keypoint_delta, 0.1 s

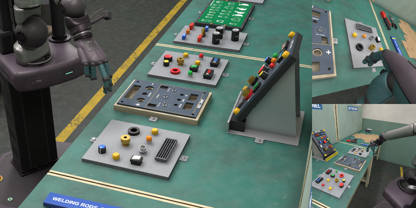R -172 757 1405, 0 100 0, 57 0 -82, 93, tips 15 -8 124, 23 98 126, 6 102 125, -10 40 66, -21 39 60. Base. Camera 870, 0 51 86, 100 0 0

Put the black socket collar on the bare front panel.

R523521473506500477494500521t500512500i501488500m500488500r500500500l500500500
